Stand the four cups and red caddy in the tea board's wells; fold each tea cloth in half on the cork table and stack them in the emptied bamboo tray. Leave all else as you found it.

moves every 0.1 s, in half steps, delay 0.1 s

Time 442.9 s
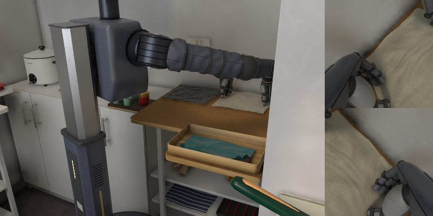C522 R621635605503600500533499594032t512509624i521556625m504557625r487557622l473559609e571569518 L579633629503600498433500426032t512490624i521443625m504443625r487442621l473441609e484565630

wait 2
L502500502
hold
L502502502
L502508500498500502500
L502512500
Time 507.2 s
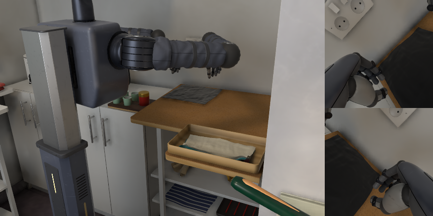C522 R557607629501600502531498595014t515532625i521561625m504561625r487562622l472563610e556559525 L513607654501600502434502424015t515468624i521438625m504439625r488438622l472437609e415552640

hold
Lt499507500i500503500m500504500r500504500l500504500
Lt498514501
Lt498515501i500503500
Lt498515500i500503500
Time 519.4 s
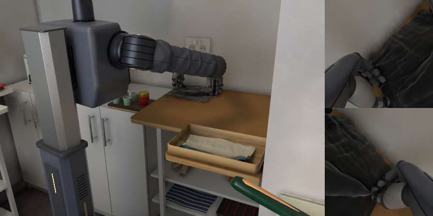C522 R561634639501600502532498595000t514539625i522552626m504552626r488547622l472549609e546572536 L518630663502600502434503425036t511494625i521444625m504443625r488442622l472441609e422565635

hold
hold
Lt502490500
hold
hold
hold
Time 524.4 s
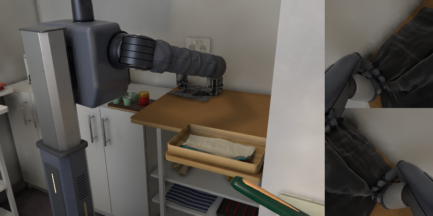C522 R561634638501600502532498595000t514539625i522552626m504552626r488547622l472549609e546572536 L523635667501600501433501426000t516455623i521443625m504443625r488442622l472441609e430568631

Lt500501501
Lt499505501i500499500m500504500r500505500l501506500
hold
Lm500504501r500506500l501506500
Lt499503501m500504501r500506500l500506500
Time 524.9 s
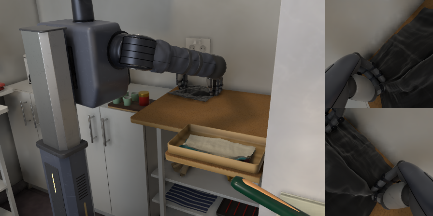C522 R561634639501600502532498595000t514539625i522552626m504552626r488547622l472549609e547572536 L524635667501600501433502426000t515459623i521443625m504446625r488447622l473447610e430568631

Lt500501500m500499500r500501500l500501500
Lt500494498i499503499m500501499r500500499l500499499
Lt501487495i499507498m500503498
Lt502485494i499509497
hold
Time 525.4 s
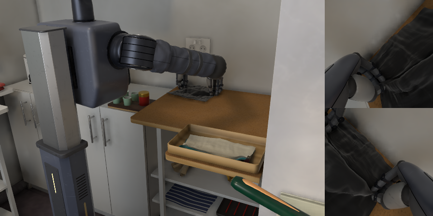C522 R561634639501600502532498595000t514539625i522552626m504552626r488547622l472549609e547572536 L524635667501600501433502426000t516456623i521443625m503446625r487449621l472447609e430568631

Lt501487495
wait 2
R500500502 L496508500
R500496502 L494504500
R502488502 L494496500
R500482502500498500500 L494486498
R498478500 L494476494m501504498
R498476498 L492472492
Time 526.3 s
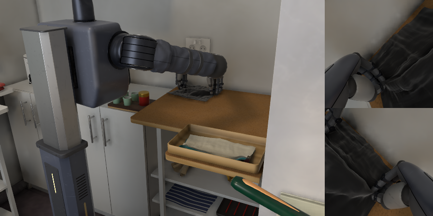C522 R561632639501600502531498595000t514540625i522552626m504552626r488547622l472549609e547571536 L523633667501600501433501426000t516456623i521443625m503446625r487449621l472447609e428567632

R500474498 L492470492502500498500
R500476498 L492472492
R498478500502498500500 L494476492
R498482500 L494480494
R500486498 L496484496
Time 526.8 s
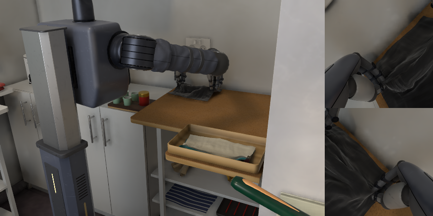C522 R561625639501600503530497595000t514540625i522552626m504552626r488547622l472549609e549568534 L521626665501600502433502426000t516456623i521443625m504446625r487449621l472447609e424564635

R500492498 L498488496
R500496500
hold
hold
hold
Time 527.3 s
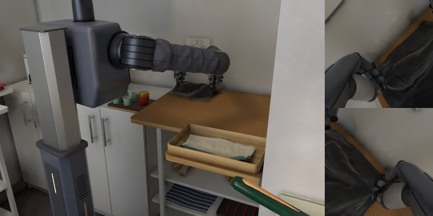C522 R561624639501600503530497595000t514540625i522552626m504552626r488547622l472549609e549568534 L520624664501600502433502426000t516456623i521443625m504446625r487449621l472447609e424563635

hold
hold
hold
L498500498
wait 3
R500492498 L500492500
R500480496500502500500 L498480498500502500500
R500466496500504500500 L498466496500504498500
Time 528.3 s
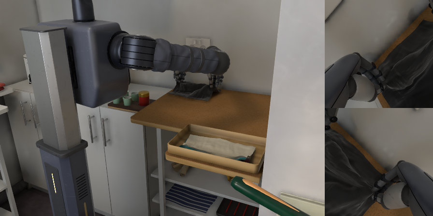C522 R561623638501600503530497595000t514540625i522552626m504552626r488547622l472549609e550567534 L520623664501600502433502426000t516456623i521443625m504446625r487449621l472447609e423562636

R498456496500504500500 L496456492502504498500e490472509
R500444492502504500500 L497444490
R501438488502504498500 L497438486502502498500
R505438480502502498500e517470477 L499438478
R505444474504498498500e522468469 L501442472502500498500
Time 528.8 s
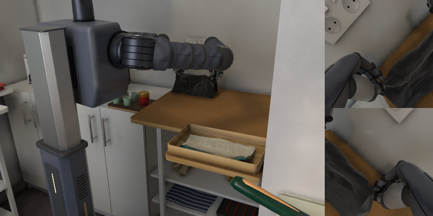C522 R561609636502600504534496594000t514540625i522553626m504553626r488547622l472549609e553561530 L520609661503600503431505428000t516456623i521443625m504446625r487449621l472447609e420554638

R508456460e524478453 L506454458504498496500
R509472446504498500500 L507470444
R511484438 L509486436502498498500
R511496434 L509496434
R509500434500498500500 L509500434e516494493
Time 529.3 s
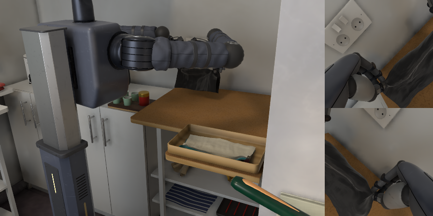C522 R564600623503600507532492594000t514540625i522553626m504553626r488547622l472549609e560558515 L522600648506600506432508427000t516456623i521443625m504446625r487449621l472447609e422552637

R509500436502498500500 L507500434500500500500e520494491
R509500436 L507500434e525498489
R509502436 L507502434502500498500e523502489
R509500436500500500500 L509500434e527498487
R509498436 L509500434
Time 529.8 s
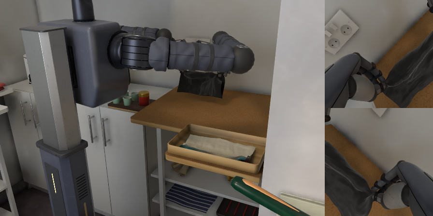C522 R566600606503600509532491594000t514540625i522553626m504553626r488547622l472549609e562557496 L524600630507600507432510427000t516456623i521443625m504446625r487449621l472447609e428551635

R509500434502498500500 L507500434500498500500
R509498436 L509498434
R509502434 L507500434
R509500434500500500500 L507500434502500500500
R509498436 L509500434502500498500
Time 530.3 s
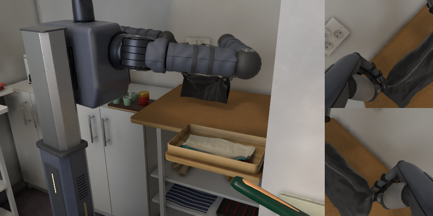C522 R569600588503599510531490595000t514540625i522553626m504553626r488547622l472549609e561556478 L527600612507599508433510426000t516456623i521443625m504446625r487449621l472447609e437552630

R509500438502498500500 L509500434
R509500444 L507500442e531498476
R506500452 L504500452500498500500e527496477
R504500464500500500500 L504502464e523498481
R501500476 L503502476
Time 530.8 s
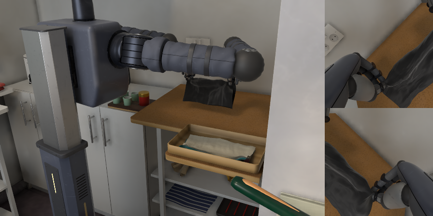C522 R572600573503599511530488595000t514540625i522553626m504553626r488547622l472549609e558553464 L529600596508599509434512426000t516456623i521443625m504446625r487449621l472447609e445552623

R503498490
L500496498
hold
hold
L500500500502500498500
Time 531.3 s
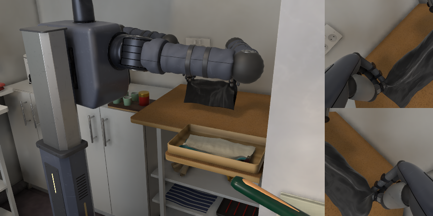C522 R572600571503599511530488595000t514540625i522553626m504553626r488547622l472549609e557554463 L529600594508599509434512426000t516456623i521443625m504446625r487449621l472447609e446552623

L500500502
R498500502 L498500502500500500500 B500500499
R498500504 L498500504 B499500498
R500500506 L498500504 B499500496
R500500506500498500500 L498500506500498500500 B499500494
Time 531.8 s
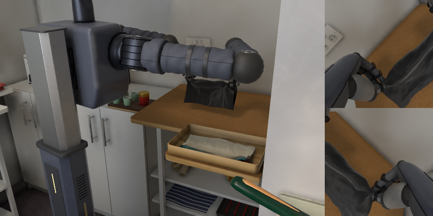C522 R572600571503599511530488595000t514540625i522553626m504553626r488547622l472549609e557554462 L529601594508599509434512426000t516456623i521443625m504446625r487449621l472447609e446552623

R500498508 L500500506 B498500492
R499498514500498500500 L497500510500498500500 B498500490
R497500518e507496518 L495498514500498500500 B498500489
R497500522500496500500 L493498518500496500500 B497500488
R497498526 L491500522500496500500 B496500487
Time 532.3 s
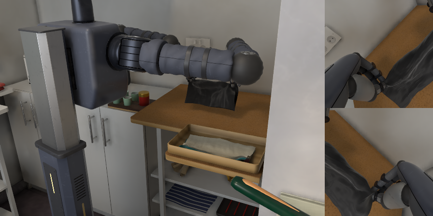C522 R573600569503599511532489594000t514540625i522553626m504553626r488547622l472549609e556554461 L531600593508599509433512427000t516456623i521443625m504446625r487449621l472447609e447551622

R495500528502496498500 L491500522500496500500 B496500485
R494498532502494498500 L491498524500494500500 B497500484
R492500536500494500500 L489500525500494500500 B496500483
R494500540500494500500 L489502529500494500500 B496500482
R492500542500494500500 L486500531500494500500 B495500480
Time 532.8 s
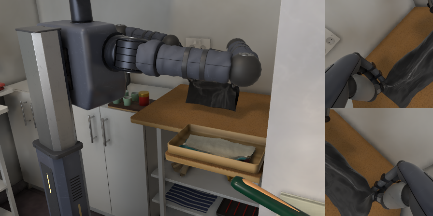C522 R574600567504599511533488594000t514540625i522553626m504553626r488547622l472549609e554556459 L531601592508599509432512428000t516456623i521443625m504446625r487449621l472447609e449552623

R492498542500494500500 L486498533500494500500 B495500479
R492498544500492500500 L486500533500492500500 B495500479
R492498548500492500500 L484500535500492500500e481492517 B495500478
R491500552500492500500 L484500539500492500500 B495500477
R491500554500492500500 L484498541500492500500 B495500477
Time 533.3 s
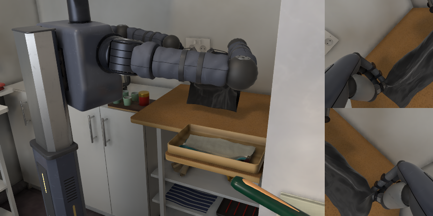C522 R574600565504599511534488593000t514540625i522553626m504553626r488547622l472549609e551557458 L532601590509599509431512428000t516456623i521443625m504446625r487449621l472447609e451551623

R489500554502492498500 L482500541500490500500 B494500476
R489500556502490498500 L482500543500490500500 B494500476
R489500556500490500500 L482500541502492500500 B494500475
R489498558500490500500 L482498543502490500500 B494500476
R489500558500492500500 L482500545500490500500 B494500475
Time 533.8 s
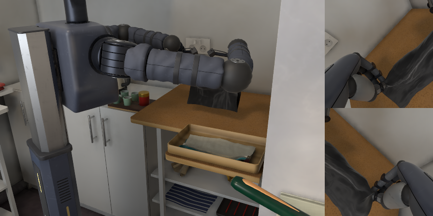C522 R575600564504599511534488593000t514540625i522553626m504553626r488547622l472549609e547559458 L533601589509599509431513429000t516456623i521443625m504446625r487449621l472447609e453552624

R489500558500492500500 L480500545500490500500e475496521 B494500476
R489500558500490500500 L480500543500490500500e477492521 B494500476
R489500558500490500500e505500552 L480500543500490500500 B495500476
R489500558500490500500 L482500543500492502500 B495500476
R491494558502492498500 L484498543500492500500 B495500477
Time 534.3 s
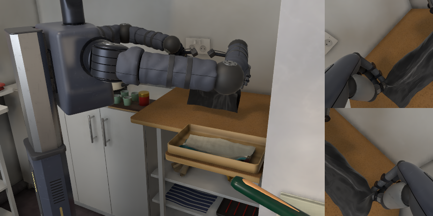C522 R575600564504599511534489593000t514540625i522553626m504553626r488547622l472549609e542559460 L533600589509599509431513429000t516456623i521443625m504446625r487449621l472447609e455550625

R487504555502492500500 L480504543500490500500 B494500478
R489498556500490500500 L480498543500490500500 B494500478
R489498554500490500500 L482498539500492500500 B495500479
R489498552500492498500 L482500537500492500500 B496500480
R491502550500492498500 L484500537500492500500 B496500481
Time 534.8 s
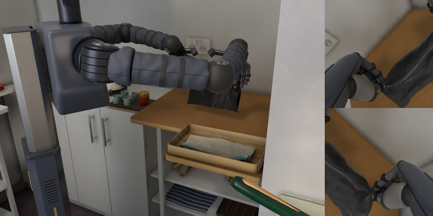C522 R575600564504599511534488593000t514540625i522553626m504553626r488547622l472549609e536560462 L533600589509599509431513429000t516456623i521443625m504446625r487449621l472447609e455551626

R492500548500492500500 L484500537500492500500 B495500482
R490498546502494500500 L484498535500492500500 B496500483
R490498542502494500500 L484498531500492500500 B496500484
R492500540500494500500 L485500529500494500500 B497500486
R492502538500494500500e498492536 L487502529500494502500 B497500487
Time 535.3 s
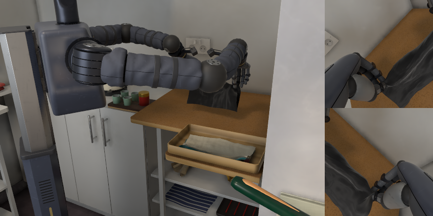C522 R574600565504599511534488593000t514540625i522553626m504553626r488547622l472549609e531561466 L532600590509599509432512428000t516456623i521443625m504446625r487449621l472447609e455551627

R490500536500494500500 L489500527500494502500e483492513 B497500489
R492498530500494498500 L489500523500494500500 B497500490
R493498526 L487498519 B498500492
R493498524500496500500 L489500517502496500500 B499500493
R495500520 L493500516500496500500 B499500495
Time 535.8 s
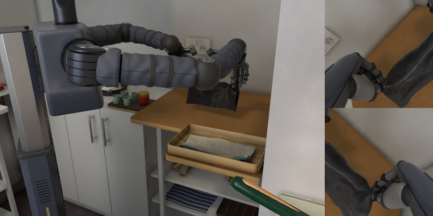C522 R573600567504599511533488594000t514540625i522553626m504553626r488547622l472549609e528559469 L531600592508599509432512428000t516456623i521443625m504446625r487449621l472447609e454551628

R497502516500498500500 L493500512500496500500 B499500496
R497500512500498500500 L494498510
R494498510 L494498506
R496498508500498500500 L496500506500498500500
R498500506 L498500504
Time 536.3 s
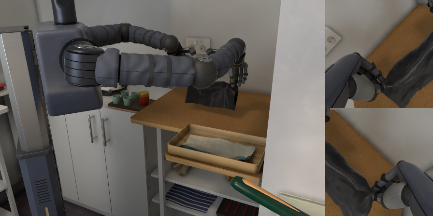C522 R573600569504599511531488594000t514540625i522553626m504553626r488547622l472549609e527559471 L530600593508599509433513427000t516456623i521443625m504446625r487449621l472447609e453551629

hold
hold
hold
hold
hold
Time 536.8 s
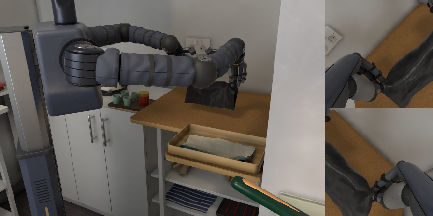C522 R572600570504599511531488594000t514540625i522553626m504553626r488547622l472549609e527559472 L530600593508599509434512426000t516456623i521443625m504446625r487449621l472447609e453551629

hold
hold
hold
hold
hold
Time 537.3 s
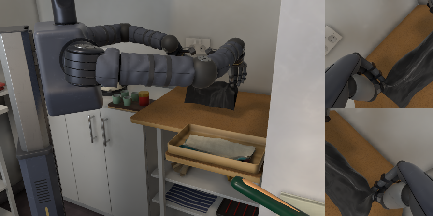C522 R572600570504599511531488594000t514540625i522553626m504553626r488547622l472549609e527559472 L530600594508599509434512426000t516456623i521443625m504446625r487449621l472447609e453551629

hold
hold
R502500504502500498500 L502500506502500498500
R503500510506500498500 L503500512504500496500
R507502520510500497500 L505502520508500492500
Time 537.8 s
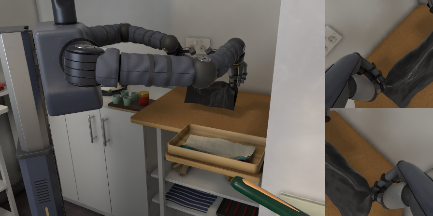C522 R573600570504599512531487594000t514540625i522553626m504553626r488547622l472549609e527560472 L530600594509599510434514426000t516456623i521443625m504446625r487449621l472447609e452551629

R509502526514500495500 L507502526510498491500
R512502533518502495500 L506504534513498489500
R514504537520502493500 L508504538515498487500
R514506539520500493500 L510504539517500485500
R514504539520500493500 L510504539517500485500
